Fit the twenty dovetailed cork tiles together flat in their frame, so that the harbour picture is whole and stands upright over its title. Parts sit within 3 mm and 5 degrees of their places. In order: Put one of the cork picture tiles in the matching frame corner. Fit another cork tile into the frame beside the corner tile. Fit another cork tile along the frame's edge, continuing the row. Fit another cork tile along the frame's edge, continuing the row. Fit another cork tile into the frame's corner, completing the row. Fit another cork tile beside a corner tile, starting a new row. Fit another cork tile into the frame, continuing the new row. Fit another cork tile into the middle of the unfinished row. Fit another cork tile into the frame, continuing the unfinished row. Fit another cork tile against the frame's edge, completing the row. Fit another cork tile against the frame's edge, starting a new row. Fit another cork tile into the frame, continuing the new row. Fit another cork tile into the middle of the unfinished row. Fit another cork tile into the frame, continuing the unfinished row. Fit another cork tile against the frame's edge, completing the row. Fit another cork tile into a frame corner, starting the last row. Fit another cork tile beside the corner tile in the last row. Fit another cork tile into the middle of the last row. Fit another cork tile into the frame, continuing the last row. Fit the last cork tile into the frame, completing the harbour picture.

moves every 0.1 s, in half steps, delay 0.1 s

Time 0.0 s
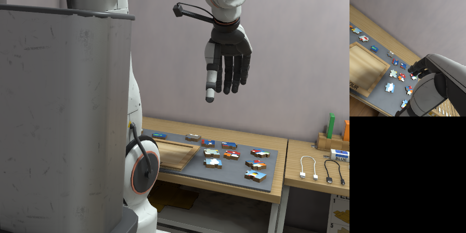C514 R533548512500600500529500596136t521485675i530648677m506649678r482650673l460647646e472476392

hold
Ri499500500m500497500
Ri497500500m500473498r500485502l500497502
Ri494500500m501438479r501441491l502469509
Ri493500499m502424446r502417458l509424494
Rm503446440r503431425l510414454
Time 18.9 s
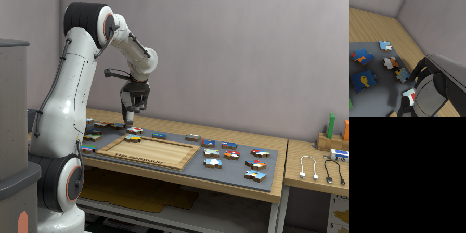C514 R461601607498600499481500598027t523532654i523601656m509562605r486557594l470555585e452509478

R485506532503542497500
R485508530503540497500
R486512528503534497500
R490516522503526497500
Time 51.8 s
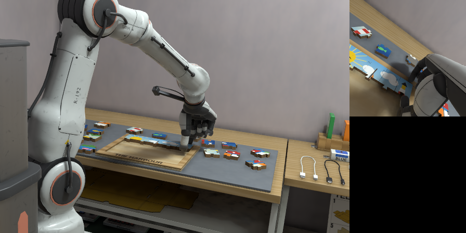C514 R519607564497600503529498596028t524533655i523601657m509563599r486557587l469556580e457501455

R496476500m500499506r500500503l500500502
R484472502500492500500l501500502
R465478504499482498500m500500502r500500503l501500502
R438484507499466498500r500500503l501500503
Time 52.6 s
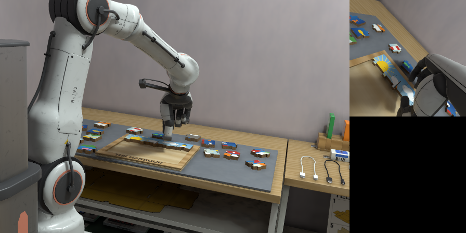C514 R494601567499600501482498598028t524532654i524601656m509562605r486557593l470556584e453500453

R375500518499434503500
R375500518501434502500
R376498515501434502500
R374498516499434503500
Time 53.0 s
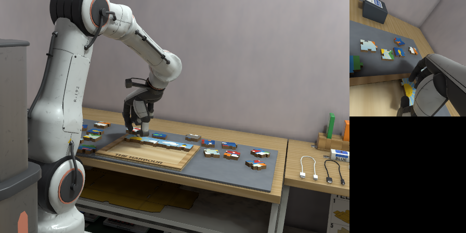C514 R470601570500600501442499582028t524532654i524601656m509562605r486557594l470556584e452501457

R374500516500434504500
R383508516500438504500
R399514512501446502500
R428518509501462502500
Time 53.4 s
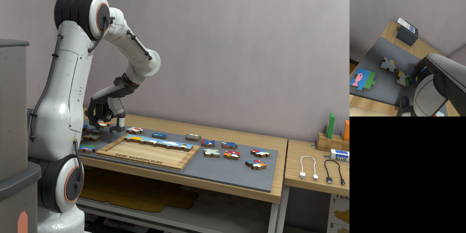C514 R445602574500600500411500546028t524532654i524601656m509562605r486557594l470556584e451504467

R452518505500476504500
R477512501500488504500
R496504500
hold
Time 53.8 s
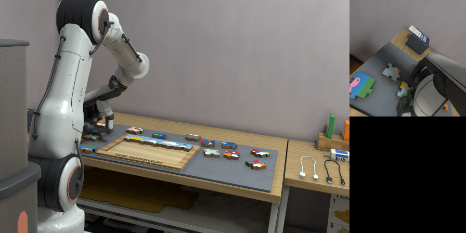C514 R436605575499600500405499531028t524532654i524601656m509562605r486557594l470556584e450506474

hold
R501506497
R500512496
R501514497
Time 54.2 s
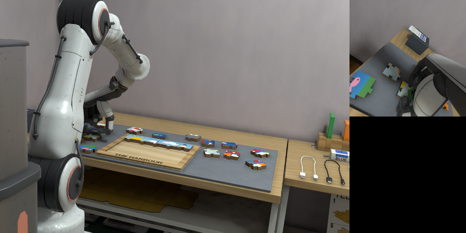C514 R436606575499600500405499531028t524532654i524601656m509562605r486557594l470556584e450506474

R501510497t500505500i500498500
R501506497t501510500i501492500
Rt500512500i501489500
Rt499500500i500499500
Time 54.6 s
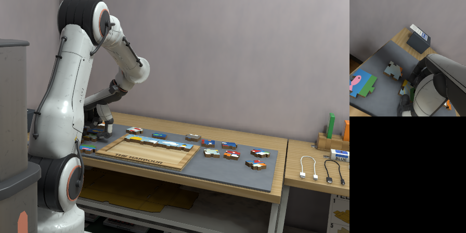C514 R436608575499600500405498531022t524537656i524598657m509562605r486557594l470556584e450507474

Rt500505497i501495497m500500498r500500498l500500498
Rt501510495i502490495m500499495r500500496l501500496
R499496498t501513495i502488495r500500496
R499482498m500500495r500500496l501501496
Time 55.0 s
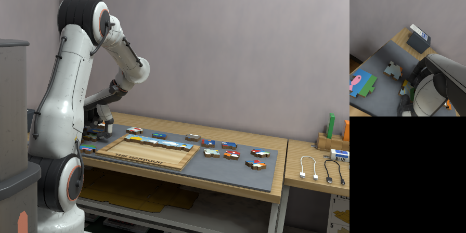C514 R436608575499600500405499531022t524536655i524598657m509561601r486557590l470556581e450507474

R501466497500502500500t501514495i502486495m500500495r500500496l501501496
R506460498500510500500r500500496
R509462496500522500500m500500496r500501496l500501497
R516474496500540500500m500500496r499501496l500501497
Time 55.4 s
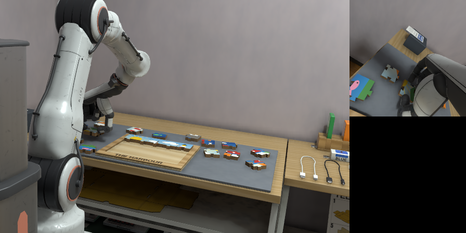C514 R437601575499600500408499539022t524537655i524598657m509561596r486557585l470557577e450505470

R521484493500558500500
R525492492500570500500m500501496r499501496l500501497
R527496491502576499500
R525498492502572499500
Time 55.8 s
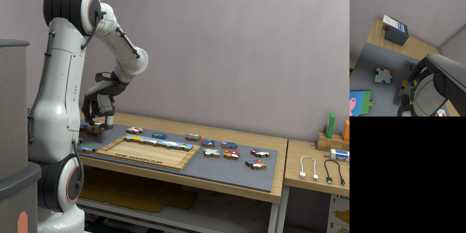C514 R442599574498600500438499578023t524537655i524598657m509562591r486558581l469559573e447500456

R521498493502564499500m500502498r500502499l500501499
R520500496502558499500
R517498495503550497500
R515498494501542497500r500502499
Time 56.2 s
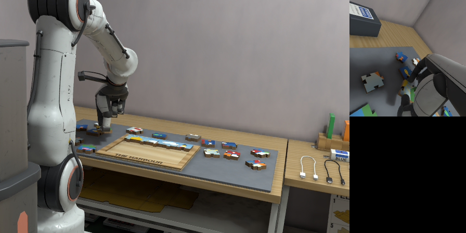C514 R446599573498600501477499597023t524536655i524598657m509564589r486560580l469560572e444498446

R514498496501540497500
R514500496501540497500
R514498496501538497500
R514500496499538498500
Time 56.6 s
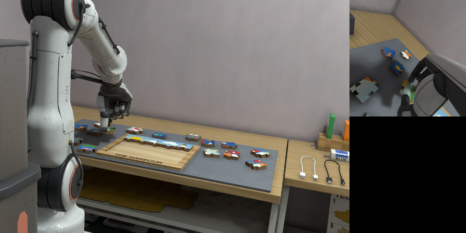C514 R449599572498600502507498600024t524536655i524598657m509564589r486561579l469560572e443498441

R514500496499538498500
R514498496501538497500
R516498496499544498500
R518498497499548498500
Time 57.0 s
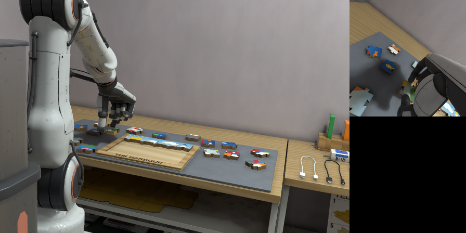C514 R451599572499600502532498595024t524537655i524598657m509564589r486561579l469560572e443498441

R518498497498550496500
R522498495498560496500
R526500496499572498500
R529500497499578498500
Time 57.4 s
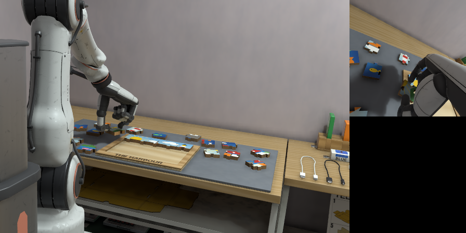C514 R457599571499600502574499568024t524537655i524598657m509564589r486561579l469560572e442498446

R528500495499580498500
R528500495499580498500
R527500493497580499500
R526506494496576500500
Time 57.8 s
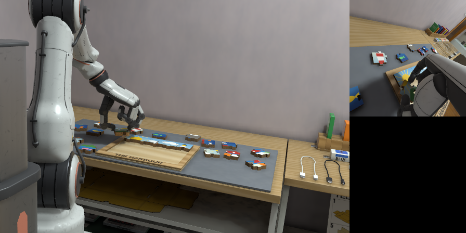C514 R462599570500600503598499521023t524537655i524598657m509564589r486561579l469560572e441500457

R524510494497568499500
R518516497497552499500
R514516496497534499500
R507512497497518499500
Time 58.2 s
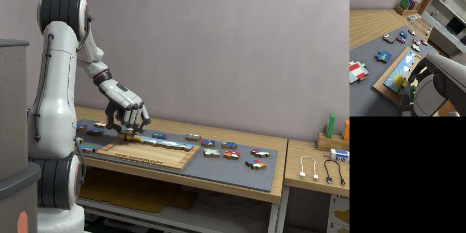C514 R467602569502600502597499474023t524537655i524598657m509564589r486561579l469560572e440506473

hold
hold
hold
R500502496
R502506495
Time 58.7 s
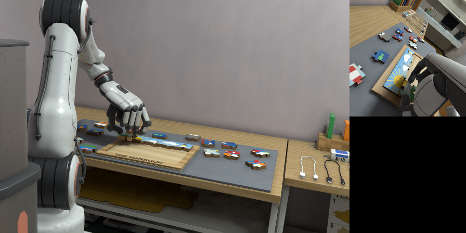C514 R467602569502600501596498471023t524537655i524598657m509564589r486561579l469560572e440506475

R504506494502500499500
R505504496
R503504497
R501504497
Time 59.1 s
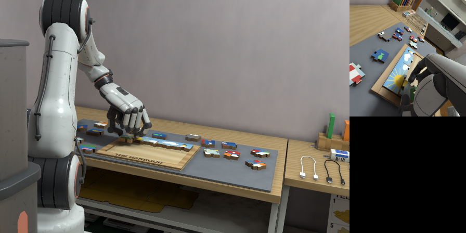C514 R468604568502600502596498471023t524537655i524598657m509564589r486561579l469560572e440506474

R499502498
hold
hold
hold
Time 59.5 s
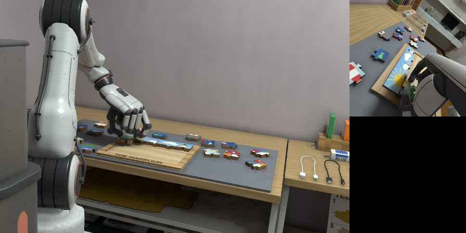C514 R467605568502600501596498471023t524537655i524598657m509564589r486561579l469560572e440506475

R502504499
R502508499
R501508497
R499506498t501511497i502489496
Rt500504499i500496499
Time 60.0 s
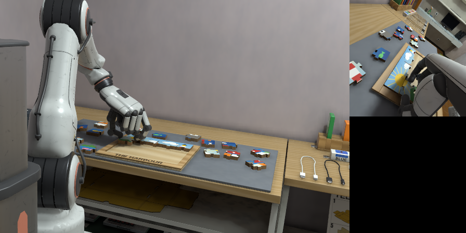C514 R468606569502600501596498471023t524537655i524598657m509564589r486561579l469560572e440507475

Rt500499500i500501500
Rt500498500
R501498497t500497500i500502500
Rt500497500i500502500
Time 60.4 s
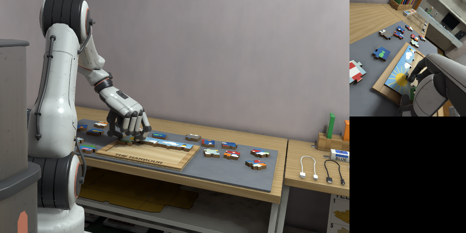C514 R467607569502600501596498471025t524536655i524599657m509564589r486561579l469560572e440507475

Rm500499505r500499502l500499502
Rt500498500m500499508r500497509l501497507
R501496497m500499508r500498506l501498505
R501486497m500500509r500496506l501498508
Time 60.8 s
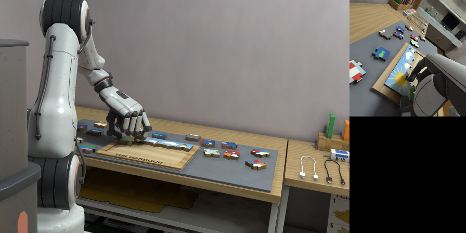C514 R467607569502600501596498471028t524533655i524601657m509563595r486559585l469557577e440507475

R504474498m500499508r500497505l501499506
R516472496500508500500m500499506l501499505
R536478492500518500500m500499503r500500503
R567486489500530500500r500501502l500500501
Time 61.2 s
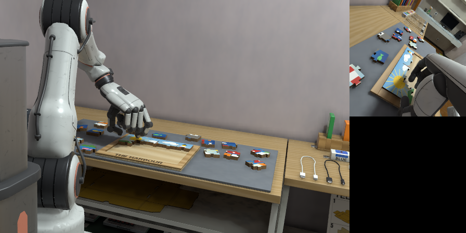C514 R470602568503600501595498467028t524532655i524601657m509562604r486556591l470556583e441506475

R595492484498542501500r500501502l500500501
R615496480498554501500
R628498479498560501500m500500501r500501501
R630500478498562501500
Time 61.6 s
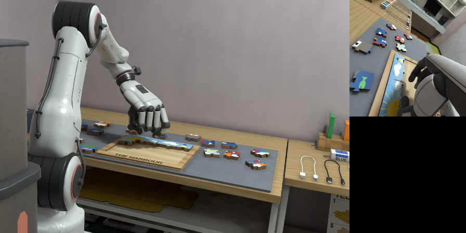C514 R491600565502600500578498437028t524532655i524601657m509562605r486557593l470556584e450511484

R630500478498560501500
R630500478500560500500
R632502478500560500500
R619508478500556500500
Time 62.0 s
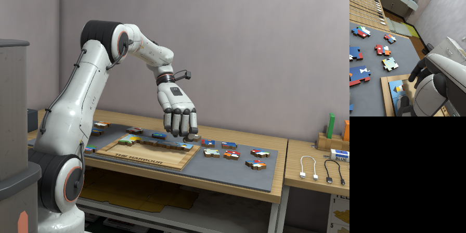C514 R516600561501600499546499411028t524532655i524601657m509562606r486557593l470556585e462520492

R605514482500548500500
R577518487500536500500
R549520493499522498500
R521512498499510498500
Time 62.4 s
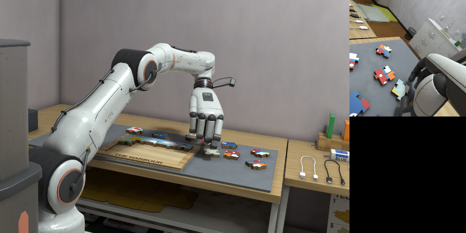C514 R539604557499600498510498400028t524532655i524601657m509562606r486557593l470556585e481539502

hold
hold
hold
R499498498
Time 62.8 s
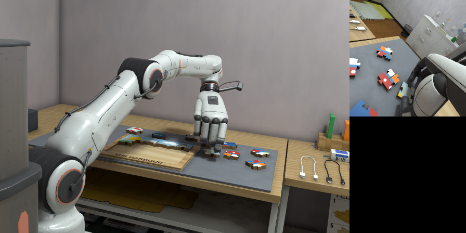C514 R541605557499600498507498400028t524532655i524601657m509562606r486557593l470556585e481540502

hold
R500498500500504500500
R501498502500506500500
R501500502500506500500
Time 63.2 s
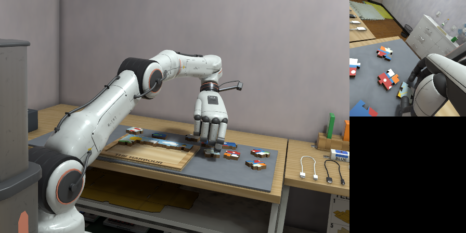C514 R541605557499600498505498400028t524532655i524601657m509562606r486557593l470556585e482542503

R498500501500504500500
hold
hold
hold
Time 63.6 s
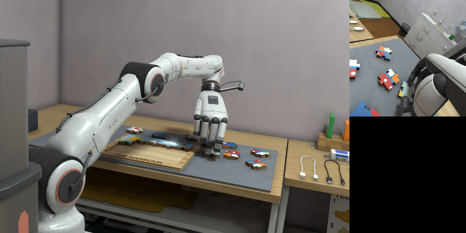C514 R541605558499600498503498400028t524532655i524601657m509562606r486557593l470556585e483543503

hold
hold
R498498496
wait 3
R500504496500494500500
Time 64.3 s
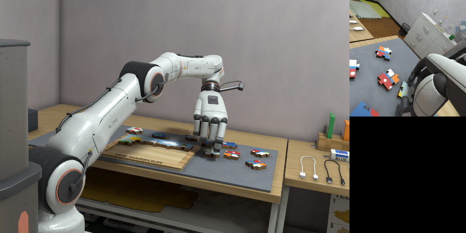C514 R541605558499600498503498400028t524532655i524601657m509562606r486557593l470556585e482543503

R500510496500490500500
R499512498502492499500
R499512498t500505500i500498500
Rt501511500i501492500
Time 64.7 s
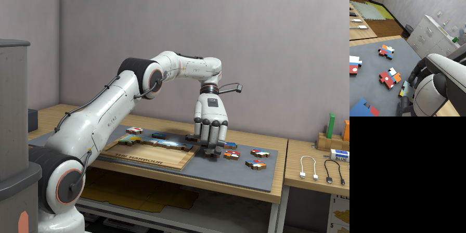C514 R541608557500600498508498400027t524533655i524601657m509562606r486557593l470556585e481540502

R499500498t500512500i501489500
Rt500501499i500498499m500500499
Rt500506496i501494496m500500497r499500498l501500498
Rt501511494i502489494m500499495r500500496l501501496
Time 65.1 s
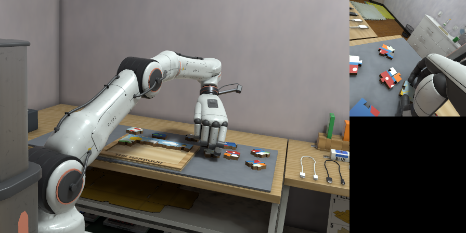C514 R541608557500600498508498400022t524536655i524598657m509562605r486557593l470556584e481540502

R499496498t501514495i502487494m500500495r500500496
R499482498i502486494m500500495r500500496l501501496
R497466499m500500495r500500496l501501497
R485462500500492500500i502486495m500500496r500501496l501501497
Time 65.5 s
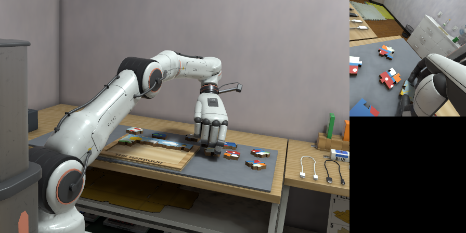C514 R541604557500600498508498400022t524536655i524598657m509561598r486557587l470557579e481540502

R468466502500482500500m500500496r500501496l500501497
R441474505499470498500m500500496r499501496l500500497
R419484508499458498500m500500496r499501496l500500497
R399492512499446498500m500501496l500501497
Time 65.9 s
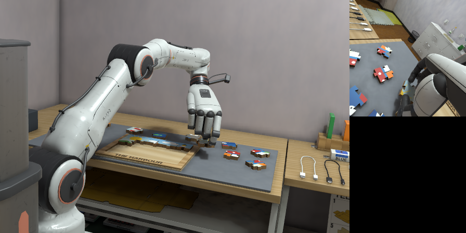C514 R530599559500600498530498405022t524536655i524598657m509561592r486558582l470558575e471527497

R391496513500440500500
R389498514500440500500m500502498r500502498l500501498
R391498513500442500500
R389496514502440499500
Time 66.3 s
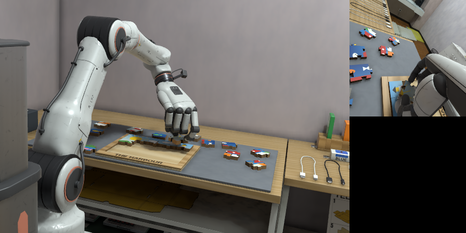C514 R509599562501600498564498424023t524536655i524598657m509563589r486559580l469559573e458516488

R391496513502440499500
R399502512501444502500
R411508511501452502500
R437512509501466502500
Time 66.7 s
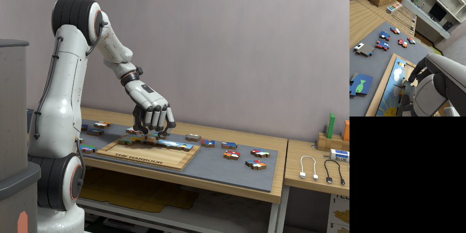C514 R484600565502600500592498462023t524536655i524598657m509564589r486560580l469559572e445506474

R460512504501478502500
R483508501501490502500
hold
R502498499501500502500
